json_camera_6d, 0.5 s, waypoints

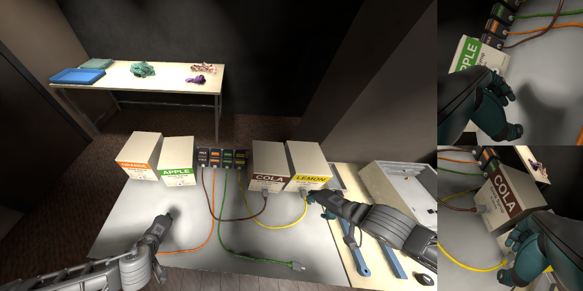R 375 239 567, 19 59 79, -41 -68 61, 41, tips 16 19 124, 23 75 125, 6 75 125, -10 40 66. L -232 338 602, -39 47 80, -40 69 -60, 41, tips 15 -19 124, 24 -75 125, 7 -75 125, -10 -41 66. Base. Camera 764, 0 -66 -75
{"right": {"position": [0.375, 0.239, 0.567], "rotation": [-0.894, 0.433, -0.111, -0.407, -0.683, 0.607], "gripper": 0.041, "thumb": [0.016, 0.019, 0.124], "index": [0.023, 0.075, 0.125], "middle": [0.006, 0.075, 0.125], "ring": [-0.010, 0.040, 0.066]}, "left": {"position": [-0.232, 0.338, 0.602], "rotation": [0.833, 0.548, 0.081, -0.398, 0.694, -0.600], "gripper": 0.041, "thumb": [0.015, -0.019, 0.124], "index": [0.024, -0.075, 0.125], "middle": [0.007, -0.075, 0.125], "ring": [-0.010, -0.041, 0.066]}, "base": [0.000, 0.000, 0.000]}

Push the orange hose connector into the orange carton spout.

{"right": {"position": [0.375, 0.238, 0.567], "rotation": [-0.894, 0.434, -0.110, -0.406, -0.683, 0.607], "gripper": 0.041, "thumb": [0.016, 0.019, 0.124], "index": [0.024, 0.075, 0.126], "middle": [0.006, 0.075, 0.125], "ring": [-0.010, 0.041, 0.065]}, "left": {"position": [-0.346, 0.372, 0.584], "rotation": [0.887, 0.353, 0.297, -0.077, 0.749, -0.659], "gripper": 0.041, "thumb": [0.015, -0.019, 0.124], "index": [0.024, -0.075, 0.126], "middle": [0.007, -0.075, 0.125], "ring": [-0.010, -0.041, 0.065]}, "base": [0.000, 0.000, 0.000]}
